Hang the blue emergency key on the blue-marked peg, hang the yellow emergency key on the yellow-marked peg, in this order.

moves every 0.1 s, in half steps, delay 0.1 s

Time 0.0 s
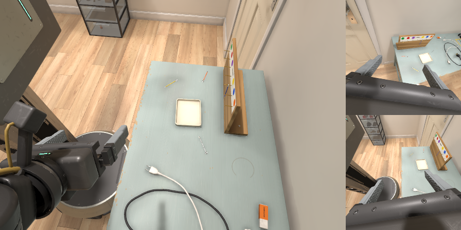C557 R462582295510560579599484500110e417567197 L496580440567562459448500414110e403539510

hold
B495500505
B482500517
B467499533
L485494504 B455498546
R487494505 B450498551
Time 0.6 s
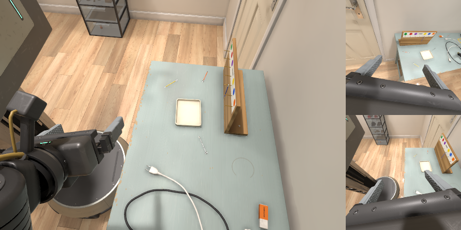C557 R458583301504560580599485506110e417567200 L481581448569563464454500411110e388540512

B450498548
L503500497 B459498540
B474499525
hold
R510504497 L514506498
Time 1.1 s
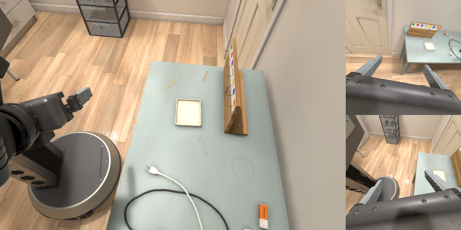C557 R441582313494560579597483520110e419567209 L443579463574562474467500405110e339538512

hold
hold
hold
hold
hold
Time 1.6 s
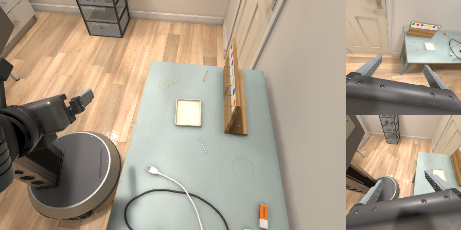C557 R442582313494560579597484520110e418567208 L445580462574562474467500406110e341540512

hold
L502500499
hold
R498500501500500500460
R508504506496506501460
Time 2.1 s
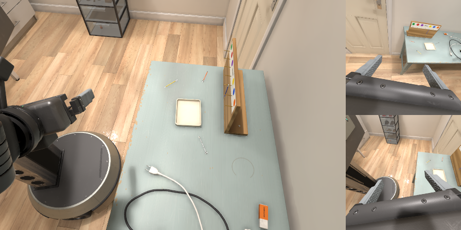C557 R443582313494560579597484520110e418567208 L445580462574562474467500406110e341539512

R522514513493514504460
R539524521489524507460
R549532529488530509460
R557536537487534507460e559498543
R563540542486536508460e561484544
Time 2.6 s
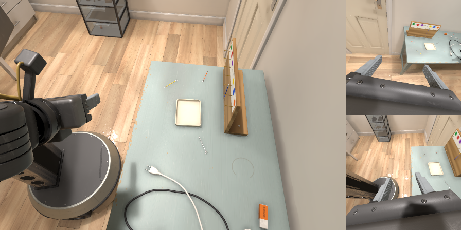C557 R451588318504566575599490503056e426570214 L445580462574562474467500406110e341539512

R564540541487538507472e560482548
R567542542489538507500e559480553
R564542541491538504500e555480554
R564542541491540504500e557484562 L500500500
R564542541493540504500e554486564
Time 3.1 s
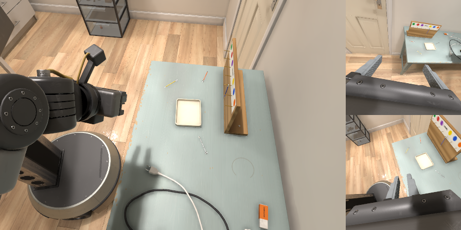C557 R468599329522574563596495472020e441566227 L445580462574562474467500406110e341539512

R565542543493540504500e553486569
R563542542494540502500e549484568
R563542542494540502500e548486572
R564542541496540501500e543484578
R566542541498540499500e538492583
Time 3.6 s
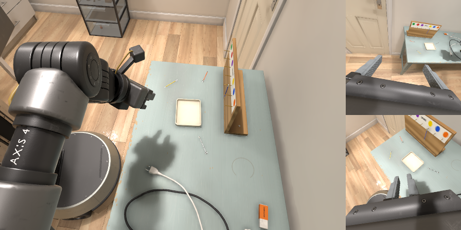C557 R484610340539578548580496441020e454562244 L445580462574562474467500406110e341540512

R564540541498540499500
R564540541499542498500
R566538539501540496500
R565540537501540496500
R565538537502540493500
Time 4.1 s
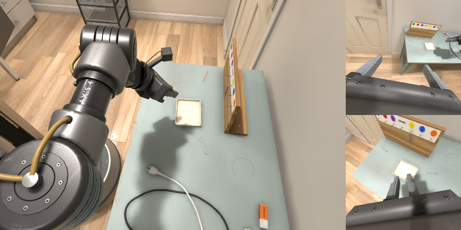C557 R501620350555578531555494417020e463564266 L445580462574562474467500406110e341540512

R567538536502540493500
R569538536504540493500
R569536534504540491500
R570534531505538488500
R570532531505538488500
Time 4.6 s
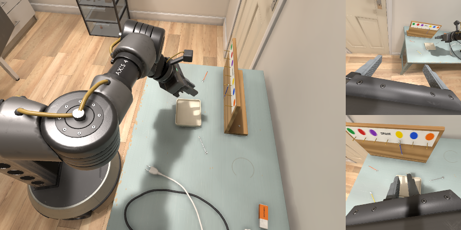C557 R519630359567574511522494403020e465570288 L445580462574562474467500406110e341540512

R567530526505538486500
R559524522507536486500
R550520516507530488500
R538514511506522490500
R526508506502512493500
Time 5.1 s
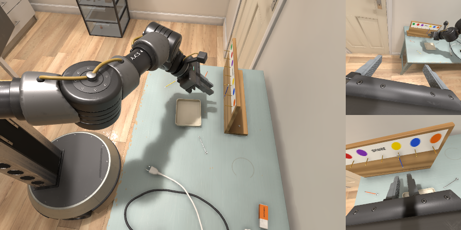C557 R534636366575566493492499400020e462574309 L445580462574562474467500406110e341540512

R515504502501506496500
R507504502501504498500
hold
hold
hold
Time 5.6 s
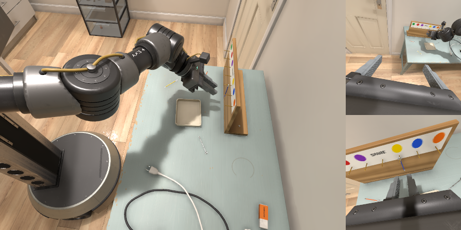C557 R537637366576564490487500401020e461575315 L445580462574562474467500406110e341540512

R519504495500500500496
R535508491
R539506492
R532504496502500499500
R522502496
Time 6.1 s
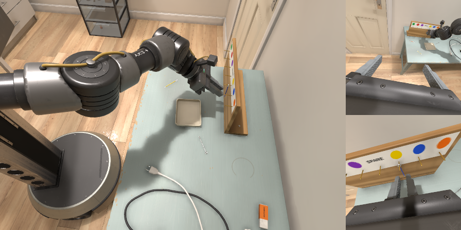C557 R543638365576565490487500401016e460575317 L445580462574562474467500406110e341540512

R514500496
hold
hold
hold
R500500500500500500484
hold
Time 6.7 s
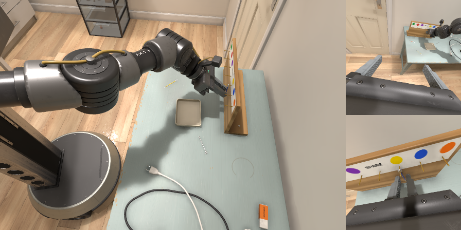C557 R546639365576564490487501401016e459575319 L445580462574562474467500406110e341540512

hold
hold
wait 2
R496498499
R494496500
R490496501
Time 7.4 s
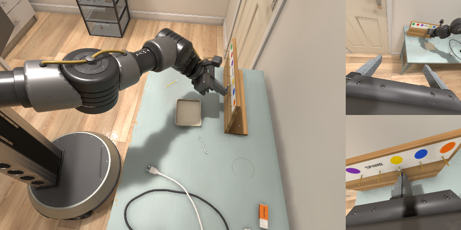C557 R546638365576564490487501401001e460575319 L445580462574562474467500406110e341540512

R485496500
R480496501
R476498496
R471498468
R470498440498500501500
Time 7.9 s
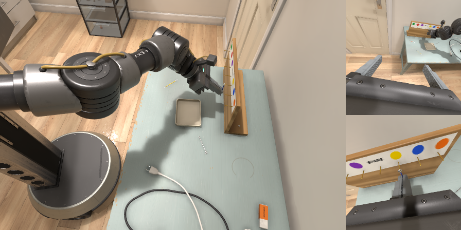C557 R541638365576564490487501401001e461575315 L445580462574562474467500406110e341540512

R487498441
R507500463
R510502483
R505502497
R502500499
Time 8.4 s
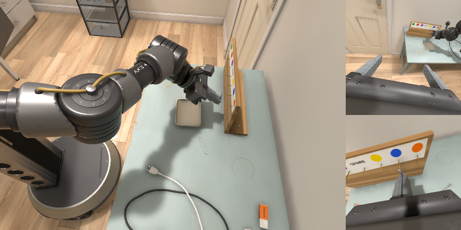C557 R539637354576564490487500401001e463575303 L445580462574562474467500406110e341540512

hold
hold
hold
R502500499499500498500
R506500500
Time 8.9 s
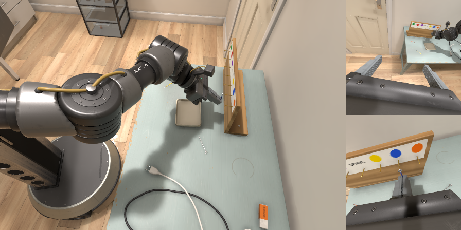C557 R539638354576564490487500401001e463575303 L445580462574562474467500406110e341540512

R508500498
R510500497
R510500497
R510500499
R512500499
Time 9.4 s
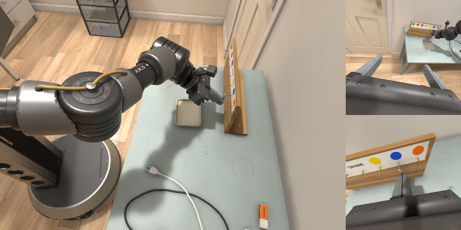C557 R541638354576564490487500401001e463575303 L445580462574562474467500406110e341540512

R514500498
R512500497
R512500497
R508502498
hold
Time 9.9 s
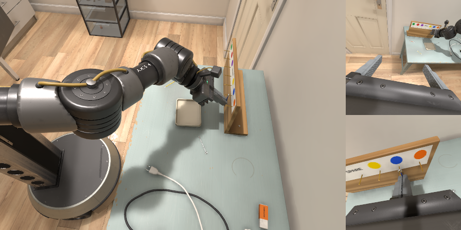C557 R544638353576564490487500401001e463574305 L445580462574562474467500406110e341540512

hold
hold
R500500500500498500515
hold
R500500500500500500500
hold
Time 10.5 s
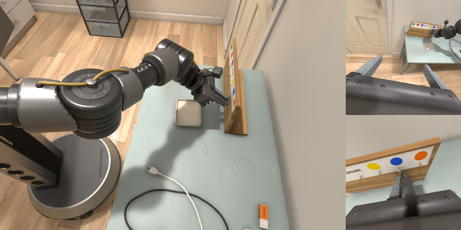C557 R545638353576564490488500401016e463574305 L445580462574562474467500406110e341540512

R492500502
R482500503
R458496505500500506500
R426488509502500516500
R416480510503500520510
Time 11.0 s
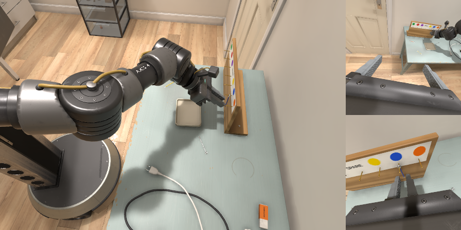C557 R541638354575565490487499401016e463575303 L445580462574562474467500406110e341540512

R436478506503500518500
R462484504502500514500
R484492502
hold
hold
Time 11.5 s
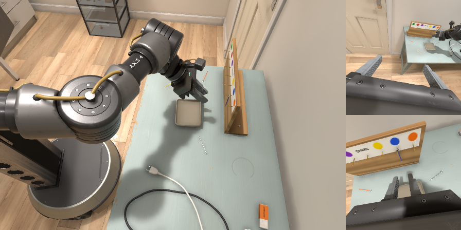C557 R527634356567574492488500401026e463575302 L445580462574562474467500406110e341540512

hold
hold
hold
R490484511499492502500
R481466523497482505500
R470450543498474507500
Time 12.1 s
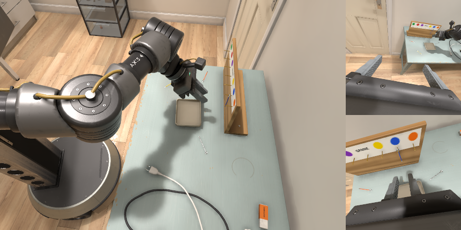C557 R526633356566575493490499401026e463575302 L445580462574562474467500406110e341540512

R459446558498468509500e507456511
R445454576500464508500e507440519
R437474585500464508500e505434528
R432504588498464507500e501452535
R434532588500464506500e495484534
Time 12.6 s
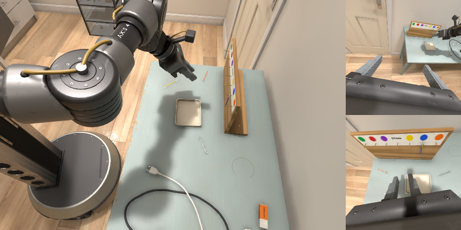C557 R515622372561579510518498402026e465563306 L445580462574562474467500406110e341540512

R441560575501464504500
R450578563501462504500e491558506
R459584550501462502500
R472578536502466501500
R481564523504472499500
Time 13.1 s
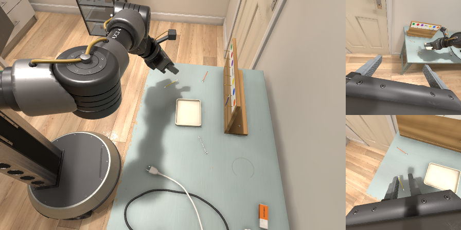C557 R500637391552581528549498413026e463568311 L445580462574562474467500406110e340540512

R488550516504480499500
R494532508502488499500
R499520502
R500508500502498499500
hold
